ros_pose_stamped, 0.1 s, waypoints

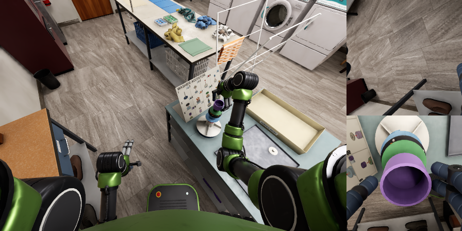R 566 -281 305, -3 -1 -100, -88 -47 3, 64, tips 0 -41 145, 12 40 146, -12 40 147. L 316 224 193, 64 -1 -77, -77 1 -64, 126, tips 0 75 145, 12 -74 147, -12 -74 147. Base. Camera 102 -2 915, 54 -2 -84, -3 -100 0
right_pose: {position: {x: 0.5661, y: -0.2807, z: 0.3047}, orientation: {x: 0.857, y: -0.515, z: -0.010, w: 0.011}}
right_gripper: {position: 0.0641}
right_thumb: {thumb_x: 0.0000, thumb_y: -0.0411, thumb_z: 0.1453}
right_index: {index_x: 0.0115, index_y: 0.0399, index_z: 0.1465}
right_middle: {middle_x: -0.0115, middle_y: 0.0402, middle_z: 0.1467}
left_pose: {position: {x: 0.3163, y: 0.2244, z: 0.1926}, orientation: {x: -0.661, y: 0.669, z: -0.241, w: 0.239}}
left_gripper: {position: 0.1261}
left_thumb: {thumb_x: 0.0000, thumb_y: 0.0752, thumb_z: 0.1454}
left_index: {index_x: 0.0115, index_y: -0.0741, index_z: 0.1465}
left_middle: {middle_x: -0.0115, middle_y: -0.0741, middle_z: 0.1465}
base: {forward: 0.0000, left: 0.0000, turn_left: 0.000}

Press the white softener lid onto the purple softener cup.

right_pose: {position: {x: 0.5559, y: -0.2905, z: 0.3247}, orientation: {x: 0.857, y: -0.515, z: -0.012, w: 0.007}}
right_gripper: {position: 0.0540}
right_thumb: {thumb_x: 0.0000, thumb_y: -0.0331, thumb_z: 0.1453}
right_index: {index_x: 0.0115, index_y: 0.0319, index_z: 0.1465}
right_middle: {middle_x: -0.0115, middle_y: 0.0322, middle_z: 0.1467}
left_pose: {position: {x: 0.3156, y: 0.2247, z: 0.1921}, orientation: {x: -0.660, y: 0.669, z: -0.242, w: 0.241}}
base: {forward: 0.0006, left: 0.0003, turn_left: 0.000}
